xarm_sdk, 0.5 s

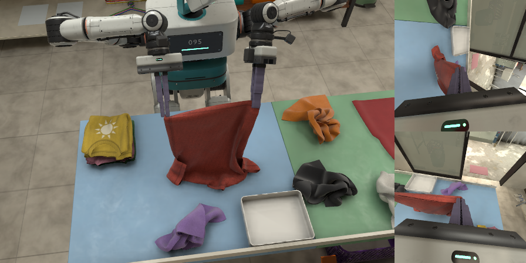R 500 -130 290, 73 0 -68, 0 -100 0, 2. L 500 139 289, 66 -16 -73, 75 13 65, 3. Base. Camera 1194 -113 1115, -60 7 -80, 12 99 -1
right.set_servo_cartesian([499.5, -129.6, 289.8, 179.8, -46.9, 0.3])
right.set_gripper_position(14)
left.set_servo_cartesian([500.0, 139.1, 289.2, 138.5, 12.0, 89.8])
left.set_gripper_position(18)
base.move(0.0, 0.0, 0.0)

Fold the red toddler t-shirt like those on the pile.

right.set_servo_cartesian([459.6, -129.4, 248.3, 179.6, -40.6, 0.1])
right.set_gripper_position(0)
left.set_servo_cartesian([460.3, 138.6, 247.0, 145.2, 12.1, 90.1])
left.set_gripper_position(0)
